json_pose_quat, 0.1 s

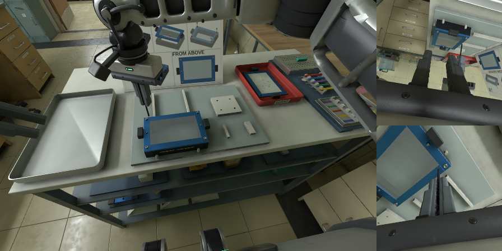R 455 48 129, 0 0 -100, 43 90 0, 3. L 353 246 183, 1 -77 -63, 100 1 0, 24. Base. Head -10 50. Camera 116 -13 412, 63 -11 -77, -17 -99 0
{"right": {"position": [0.455, 0.048, 0.129], "rotation": [0.000, 0.223, 0.975, -0.002], "gripper": 0.003}, "left": {"position": [0.353, 0.246, 0.183], "rotation": [0.306, 0.635, 0.643, -0.299], "gripper": 0.024}, "base": [0.000, 0.000, 0.000], "head": [-0.168, 0.879]}

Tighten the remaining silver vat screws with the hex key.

{"right": {"position": [0.431, 0.012, 0.131], "rotation": [0.000, 0.124, 0.992, -0.002], "gripper": 0.000}, "left": {"position": [0.352, 0.246, 0.183], "rotation": [0.306, 0.635, 0.643, -0.300]}}
